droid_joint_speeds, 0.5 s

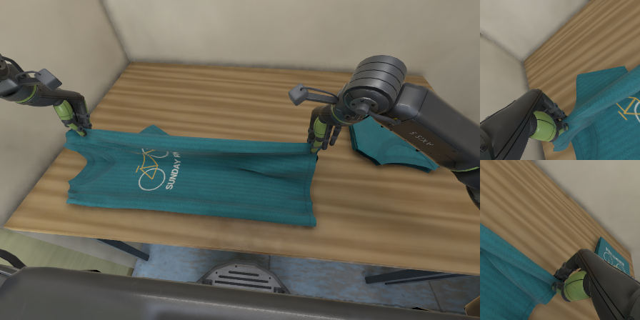R joints 68 42 -58 122 -121 104 -114, 430 -146 119, -20 0 -98, 98 1 -20, 0, tips 16 37 125, 22 52 126, 6 52 126, -13 47 122, -27 49 109. L joints -22 143 -22 102 -16 21 154, 427 461 119, -20 -1 -98, -98 -1 20, 0, tips 16 -37 125, 22 -51 126, 2 -48 125, -13 -47 122, -28 -49 109. Torso joints 347. Base. Head 6 54. Camera 94 8 505, 58 6 -81, 10 -100 0

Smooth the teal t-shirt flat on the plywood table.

[0.41, 0.09, -0.15, 0.11, 0.55, 0.08, 0.25, 1.00, 0.000, 0.000, 0.000, 0.000, 0.000, 0.000, 0.000, 0.000, 0.000, 0.000, 0.000, 0.000, 0.000, 0.000, 0.000, 0.32, 0.10, -0.15, 0.10, -0.15, 0.35, 0.12, 1.00, 0.000, 0.000, 0.000, 0.000, 0.000, 0.000, 0.000, 0.000, 0.000, 0.000, 0.000, 0.000, 0.000, 0.000, 0.000, 0.000, 0.000, 0.000, 0.000, 0.00, 0.00]
